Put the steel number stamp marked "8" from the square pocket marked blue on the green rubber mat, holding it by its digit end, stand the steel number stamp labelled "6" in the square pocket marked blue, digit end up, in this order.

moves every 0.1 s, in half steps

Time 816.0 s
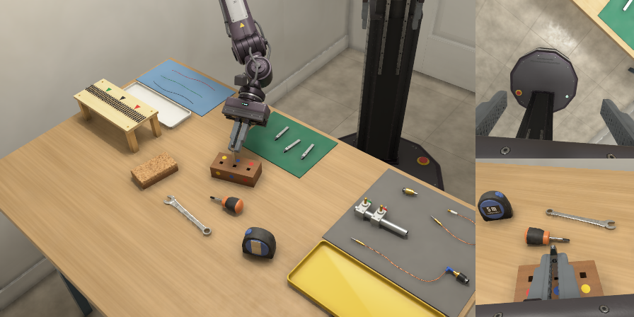C544 R479720482466550420408499539007e476631588 L581672536500600500401500516110e650567532

R502500501
hold
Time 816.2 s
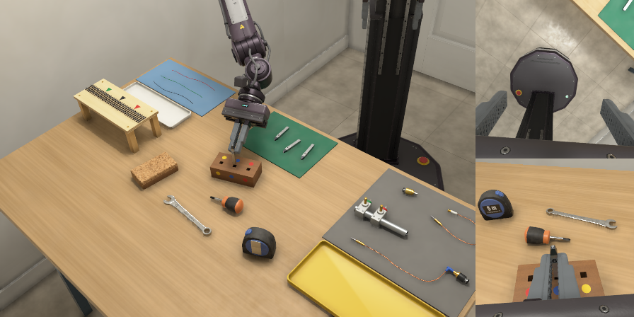C544 R479720482466550420408499539007e476631588 L581672536500600500401500516110e650567532

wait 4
R502498501
hold
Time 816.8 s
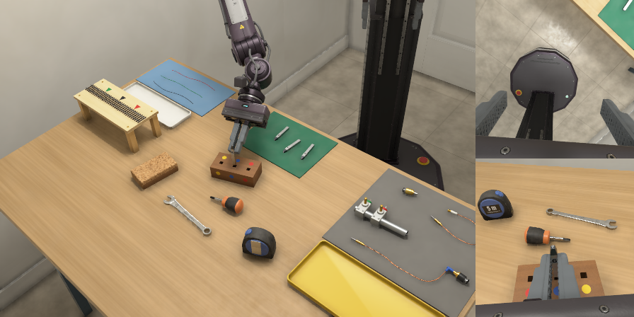C544 R479720482466550420408499539007e477631587 L581672536500600500401500516110e650567532

hold
R501500503
R501504503501500498500
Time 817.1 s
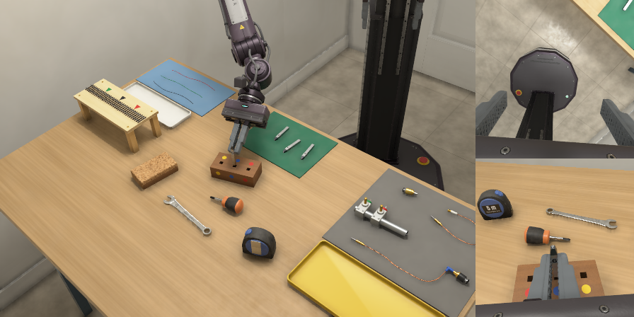C544 R479721482466550420408499539007e477631587 L581672536500600500401500516110e650567532

R501504503
R504504501
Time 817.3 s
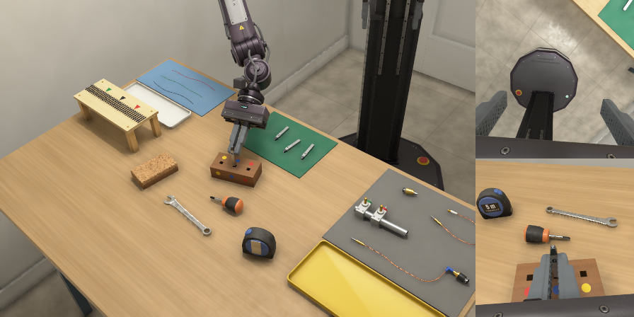C544 R479722482466550420408500539007e477631587 L581672536500600500401500516110e650567532

R504506501
R501508503
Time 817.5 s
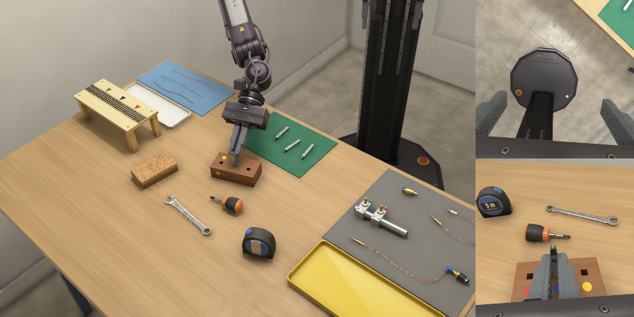C544 R479723482466550420408500539007e477632587 L581672536500600500401500516110e650567532

R501510503
R504514501e503516497
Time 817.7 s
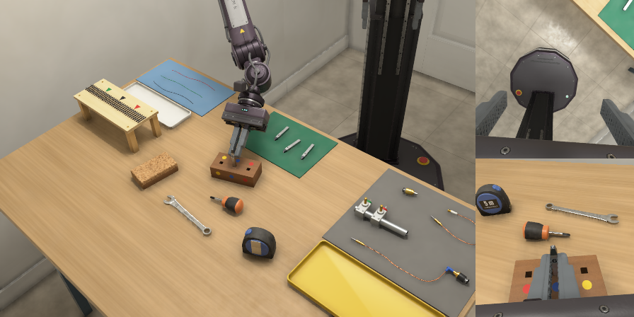C544 R479724482466550420408500539007e477632586 L581672536500600500401500516110e650567532

R504516501
R501516503
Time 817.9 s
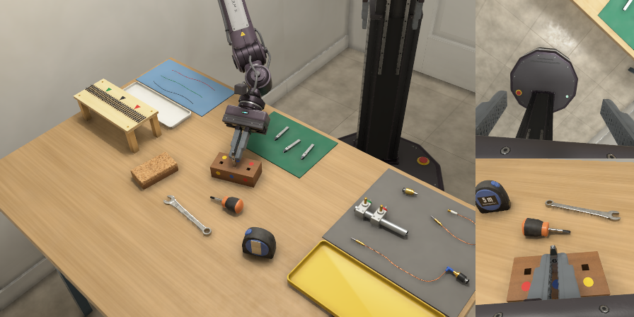C544 R479726482466550420408500539007e477634586 L581672536500600500401500516110e650567532

R501510503
R504506501
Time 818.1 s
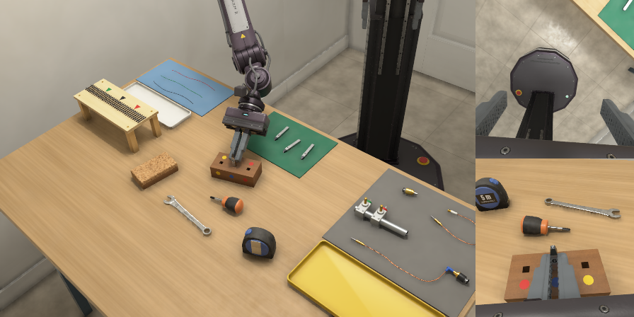C544 R479728482466550420408500539007e478635585 L581672536500600500401500516110e650567532

R504502501
R502500501
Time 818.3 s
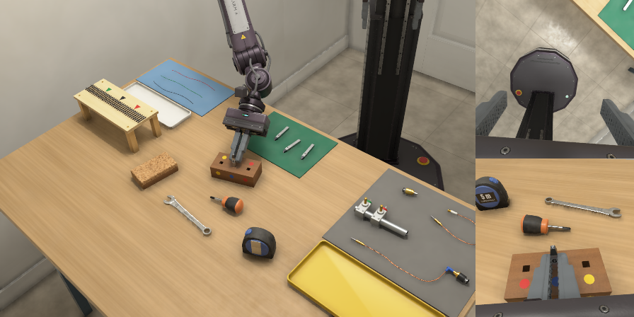C544 R479728482466550420408500539007e478635584 L581672536500600500401500516110e650567532

R501500503
hold
hold
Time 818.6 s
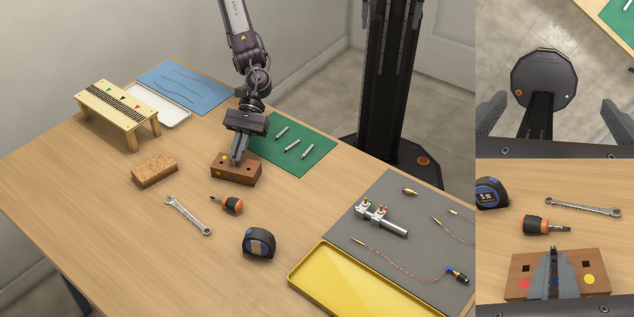C544 R479728482467550420408500539007e478636584 L581672536500600500401500516110e650567532

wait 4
R501498503500500500519
hold
hold
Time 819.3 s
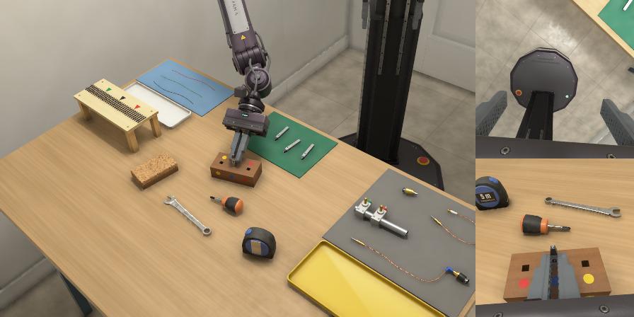C544 R479728482467550420408500539007e478636584 L581672536500600500401500516110e650567532

hold
hold
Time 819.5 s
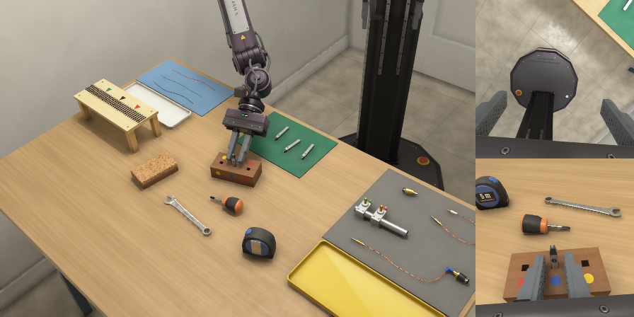C544 R479728482467550420408500539026e478636584 L581672536500600500401500516110e650567532

hold
R504490506500500500540
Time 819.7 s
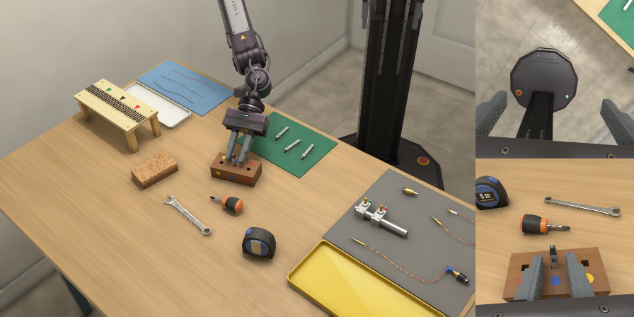C544 R479728482467550420408500539033e478636584 L581672536500600500401500516110e650567532

R508478513500500500540
R510462519500500500530
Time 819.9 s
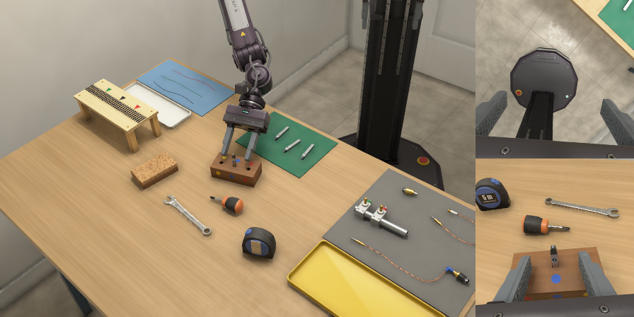C544 R480726484467551420408500539062e477635586 L581672536500600500401500516110e650567532

R512446526
R513436528
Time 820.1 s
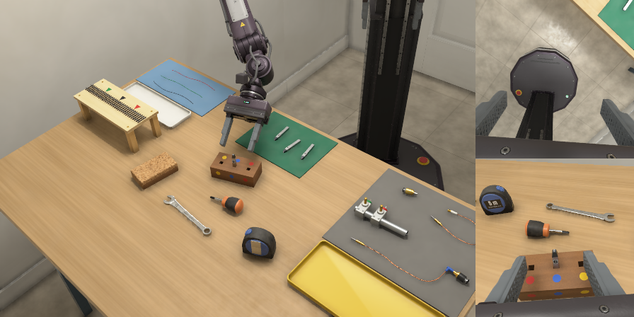C544 R481719487467551421408500539066e476632592 L581672536500600500401500516110e650567532

R513432528
R512434521
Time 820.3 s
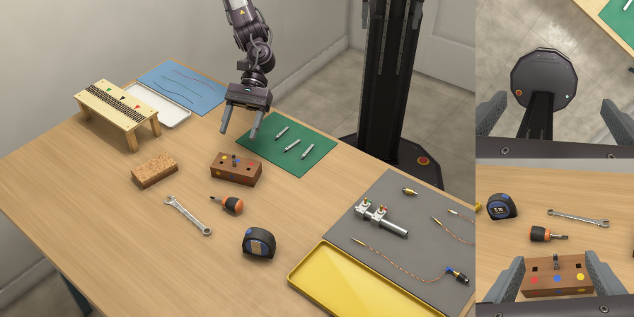C544 R482712490467551420408500539070e475629598 L581672536500600500401500516110e650567532

R509448516
R507464509
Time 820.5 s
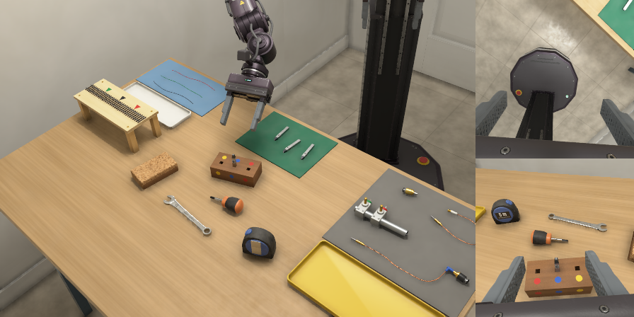C544 R483707491467551420408500539070e475627603 L581672536500600500401500516110e650567532

R504484506
hold
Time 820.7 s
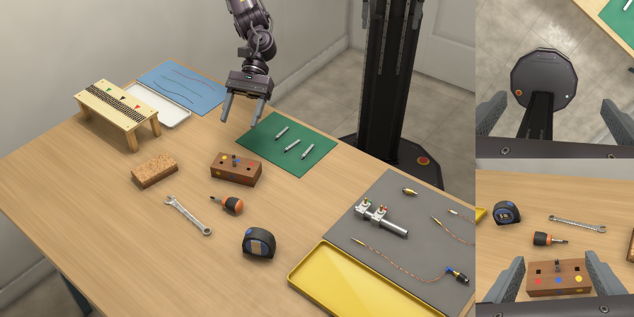C544 R483706491467551420408500539070e475627605 L581672536500600500401500516110e650567532

hold
hold
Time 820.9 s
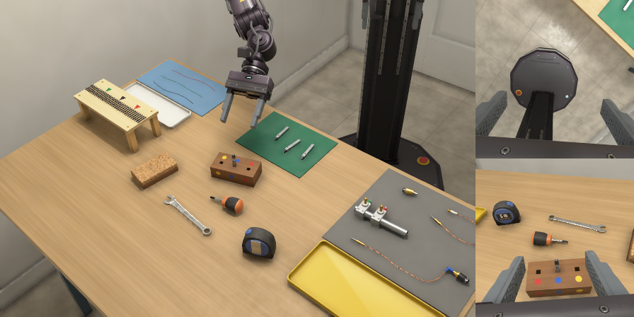C544 R483706491467551420408500539070e475627605 L581672536500600500401500516110e650567532

hold
hold
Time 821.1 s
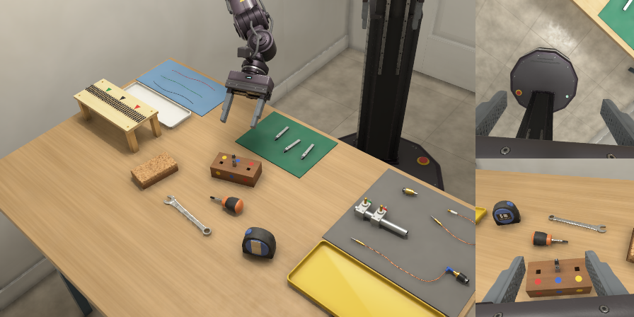C544 R483706491467551420408500539070e475627605 L581672536500600500401500516110e650567532

hold
hold
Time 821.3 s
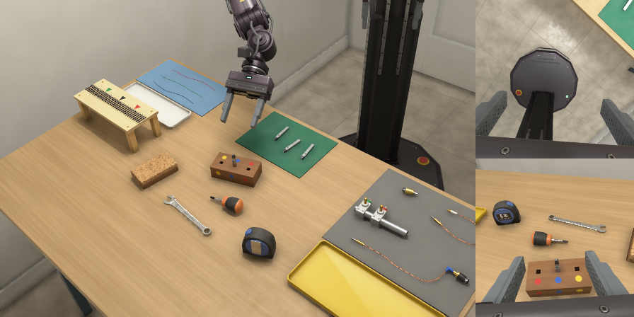C544 R483706491467551420408500539070e475627605 L581672536500600500401500516110e650567532

hold
hold
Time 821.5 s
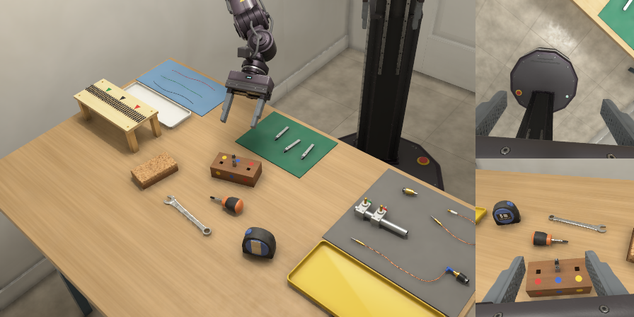C544 R483706491467551420408500539070e475627605 L581672536500600500401500516110e650567532

done
